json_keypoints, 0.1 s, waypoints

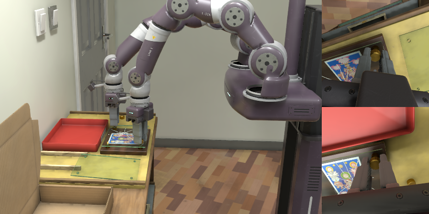R 562 -79 65, -1 0 -100, -4 -100 0, 19. L 449 85 66, -1 1 -100, 50 86 0, 20. Base. Camera 338 1366 613, 3 -95 -32, -100 -4 1
{"right": {"points": [562.6, -78.4, 184.8, 562.5, -58.8, 64.7, 561.0, -98.3, 64.8]}, "left": {"points": [450.0, 84.7, 185.9, 458.7, 102.7, 65.9, 438.6, 68.1, 65.9]}, "base": [0.0, 0.0, 0.000]}

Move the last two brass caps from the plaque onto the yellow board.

{"right": {"points": [562.8, -78.2, 196.8, 562.2, -68.3, 76.8, 561.5, -88.7, 76.8]}, "left": {"points": [450.0, 84.8, 198.0, 453.5, 94.1, 78.0, 443.7, 76.7, 78.1]}, "base": [-0.2, 0.3, 0.000]}
